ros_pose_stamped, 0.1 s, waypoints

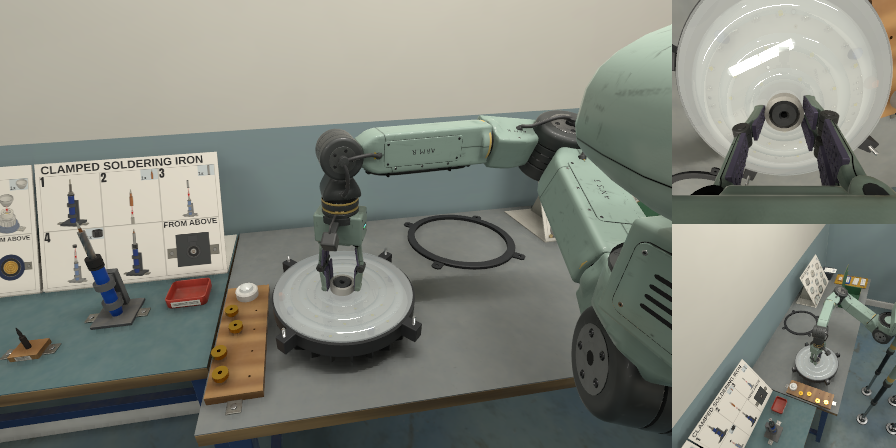R 570 252 93, 0 0 -100, 39 92 0, 47. Base. Camera 51 324 493, 88 -11 -47, -14 -99 -4
pose: {position: {x: 0.5696, y: 0.2522, z: 0.0929}, orientation: {x: -0.198, y: -0.980, z: -0.001, w: 0.001}}
gripper: {position: 0.0466}
base: {forward: 0.0000, left: 0.0000, turn_left: 0.000}

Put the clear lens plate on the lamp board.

pose: {position: {x: 0.5696, y: 0.2521, z: 0.0906}, orientation: {x: -0.198, y: -0.980, z: -0.001, w: 0.000}}
gripper: {position: 0.0359}
base: {forward: 0.0002, left: 0.0000, turn_left: 0.000}
